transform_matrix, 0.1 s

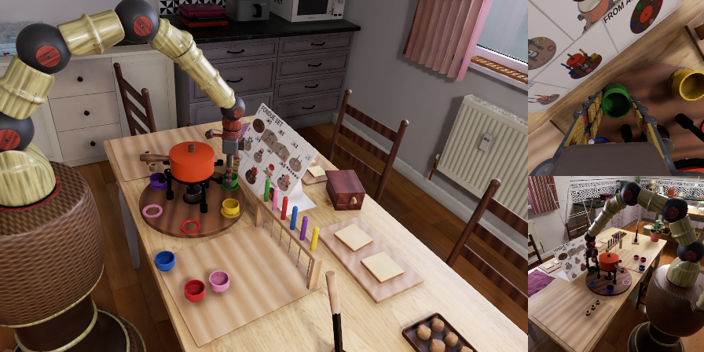R 647 -189 66, 0 0 -100, -82 -58 0, 54. Base. Camera -231 -1028 927, 65 50 -57, 65 -75 7
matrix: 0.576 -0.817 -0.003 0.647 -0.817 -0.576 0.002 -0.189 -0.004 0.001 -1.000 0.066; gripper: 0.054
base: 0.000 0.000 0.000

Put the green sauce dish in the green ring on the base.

matrix: 0.576 -0.818 -0.001 0.647 -0.818 -0.576 0.001 -0.189 -0.002 0.000 -1.000 0.058; gripper: 0.045
